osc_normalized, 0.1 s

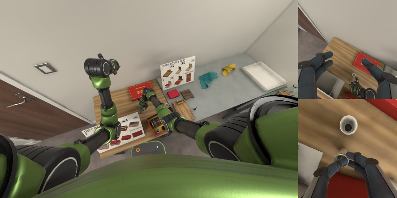R 492 -14 850, 0 0 -100, 70 -71 0, 0, tips 0 -7 144, 12 5 146, -12 6 146. L 576 179 1297, 45 35 -82, 61 -80 0, 70, tips 0 44 145, 12 -43 146, -12 -42 147. Base. Camera 99 -8 1783, 47 -6 -88, -13 -99 0

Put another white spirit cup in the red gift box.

[0.013, -0.032, 0.131, -0.005, -0.041, 0.043, 1.00, 0.000, 0.000, 0.000, 0.000, 0.000, 0.000, 0.000, 0.000, 0.000, 0.000, 0.000, 0.000, 0.000, 0.000, 0.000, -0.12, 0.000, 0.000, 0.000, 0.000, 0.000, 0.000, 0.000, 0.000, 0.000, 0.000, 0.000, 0.000]
